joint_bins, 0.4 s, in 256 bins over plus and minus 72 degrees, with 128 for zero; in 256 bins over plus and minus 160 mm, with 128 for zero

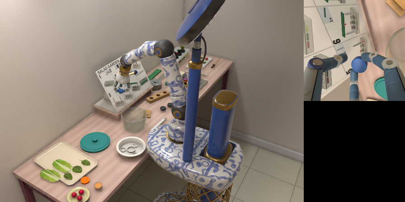R joints 0 14 -10 111 -7 33 -132, 544 -102 1078, 35 -17 -92, -55 76 -34, 34, tips 0 -24 146, 22 12 147, -22 12 147. Torso joints 591. Base. Camera -514 1205 2074, 45 -71 -55, -85 -53 0

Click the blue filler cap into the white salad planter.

128 128 128 128 128 127 128 34 128 128 128 127 128 128 129 128 127 128 128 128 128
